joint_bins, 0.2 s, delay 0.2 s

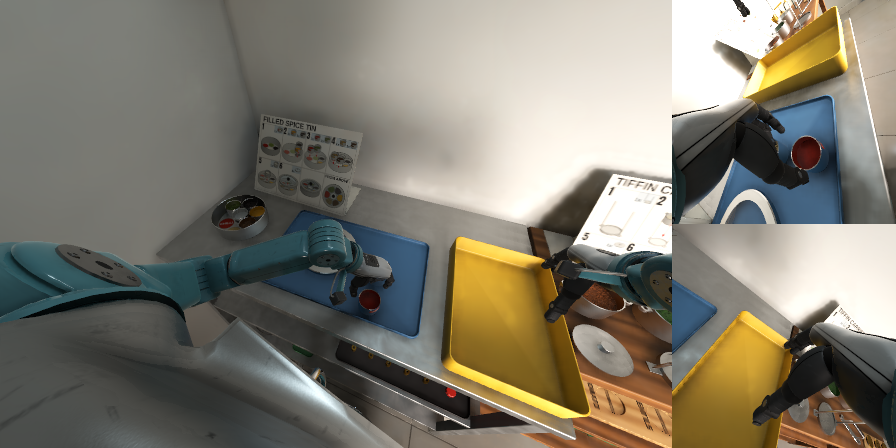R joints 46 29 -34 119 28 -104 43, 489 -179 224, 0 0 -100, 100 0 0, 96, tips 15 -12 123, 21 106 124, 4 106 125. L joints 21 36 -39 125 34 -74 11, 381 117 86, -1 1 -100, -74 67 1, 46, tips 15 -5 124, 15 -89 125, 6 -43 74. Torso joints 394. Base. Head 33 46. Camera 109 43 601, 58 38 -72, 54 -84 0

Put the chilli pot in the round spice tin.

128 128 128 128 128 128 128 255 128 128 128 128 128 128 128 128 128 128 128 128 128 128 128 128 124 128 128 128 128 128 128 128 128 128 128 128 128 128 128 128
